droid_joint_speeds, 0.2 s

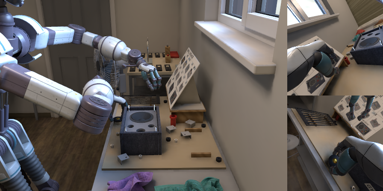R joints 77 13 -99 113 27 -77 78, 473 225 903, 0 0 -100, 87 50 0, 52, tips 21 21 153, 34 92 155, 9 95 155. L joints 83 75 -91 98 -30 24 103, 686 353 1037, 31 -36 -88, -58 67 -47, 23, tips 22 -37 153, 33 -80 155, 9 -80 155. Torso joints 551. Base. Camera 657 -1186 1588, -2 93 -37, 100 1 -3

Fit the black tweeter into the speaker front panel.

[0.01, 0.00, 0.01, 0.01, 0.01, -0.01, 0.00, 0.71, 0.004, 0.056, -0.009, 0.001, -0.024, -0.004, 0.000, -0.021, -0.010, 0.00, 0.00, 0.00, 0.00, 0.00, 0.00, 0.00, 0.81, 0.000, 0.000, 0.000, 0.000, 0.000, 0.000, 0.000, 0.000, 0.000, 0.000, 0.000, 0.000, 0.00]
